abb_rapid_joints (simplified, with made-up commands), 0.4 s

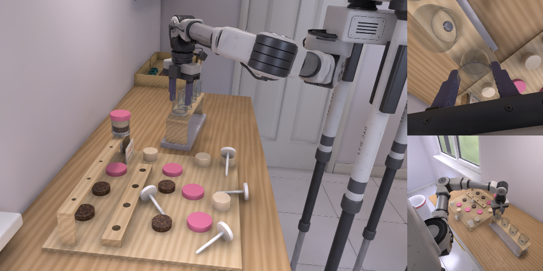R joints -60 102 84 117 77 90 64, 670 5 162, 0 0 -100, -86 51 0, 51. Torso joints 677. Base. Camera 563 1037 515, 2 -91 -42, -100 -5 7
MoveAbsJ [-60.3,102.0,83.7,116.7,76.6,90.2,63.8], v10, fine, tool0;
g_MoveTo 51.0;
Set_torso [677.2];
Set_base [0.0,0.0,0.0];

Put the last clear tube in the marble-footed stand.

MoveAbsJ [-60.2,101.4,84.7,116.9,77.6,89.5,63.7], v30, fine, tool0;
g_MoveTo 44.7;
Set_base [-0.1,0.3,0.0];
